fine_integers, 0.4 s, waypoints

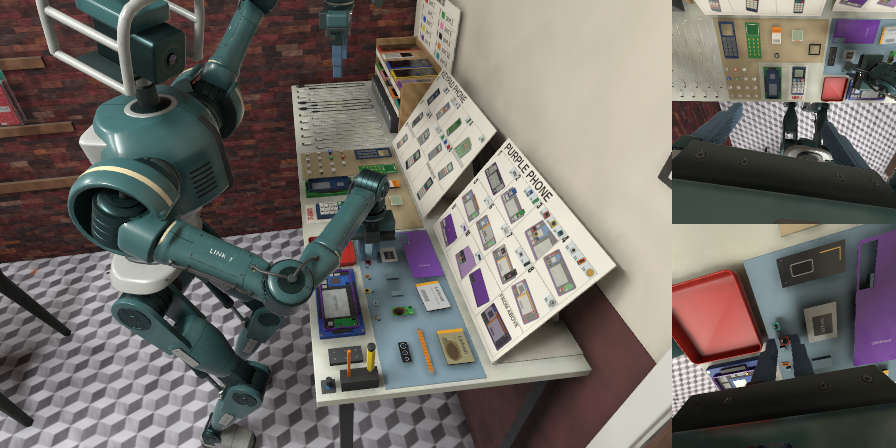R 472 -2 27, 0 -1 -100, 98 21 0, 20. L 381 263 401, 0 0 -100, 0 -100 0, 110. Base. Camera 488 -760 776, -9 75 -65, 99 11 -2
47247,-195,2722,19777,24391,-118,1977,38137,26310,40067,31410,3,-1,11000,0,0,0

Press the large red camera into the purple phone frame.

47091,-287,1572,19698,24522,-6,1978,38141,26333,40037,31410,4,-2,11000,-22,3,0
